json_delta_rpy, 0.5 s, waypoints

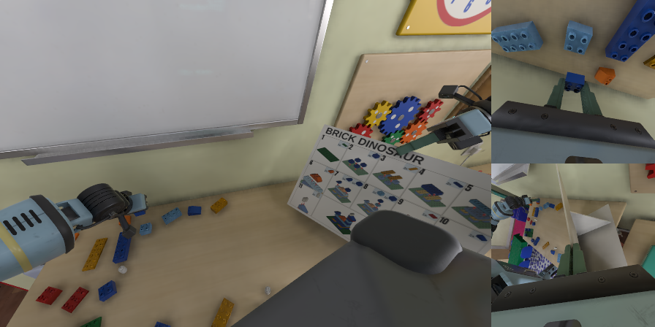R 288 -553 320, 43 59 -68, 32 -81 -49, 3. L 663 138 57, 51 -8 -85, 13 99 -1, 30. Base. Camera 178 -40 565, 67 -36 -65, -47 -88 0

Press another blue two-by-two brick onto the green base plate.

{"right": {"position": {"x": -0.3, "y": -0.2, "z": 0.4}, "rotation": {"roll": 0.3, "pitch": 0.1, "yaw": 0.0}, "grip": 0.00}, "left": {"position": {"x": -25.0, "y": 17.9, "z": 5.2}, "rotation": {"roll": 0.3, "pitch": 0.1, "yaw": 21.2}, "grip": 0.00}, "base": {"forward": 0.0, "left": 0.1, "turn_left": 0.0}}
